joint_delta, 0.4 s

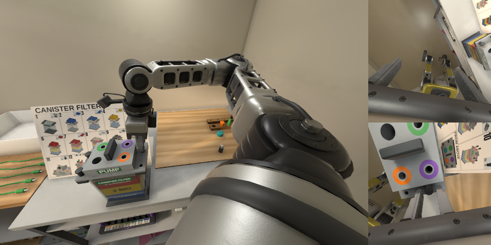R joints 97 64 -87 129 95 -87 20, 356 -205 214, 11 11 -99, 71 -70 0, 28. L joints 148 40 -116 101 134 -98 54, 362 178 418, 0 0 -100, 0 -100 0, 110. Torso joints 469. Base. Head -54 38. Camera 91 -70 505, 46 -64 -61, -81 -59 0

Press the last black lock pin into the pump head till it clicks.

R533617543486547434475508 B500500500 E500500
